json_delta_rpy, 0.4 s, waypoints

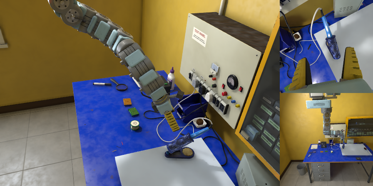R 465 381 989, 15 48 -87, 96 -29 0, 92. Base. Camera 1106 -31 1636, -77 30 -56, 34 94 3

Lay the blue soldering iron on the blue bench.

{"arm": {"position": {"x": 7.9, "y": 11.5, "z": -2.3}, "rotation": {"roll": 1.0, "pitch": -0.2, "yaw": 0.8}, "grip": 0.90}}
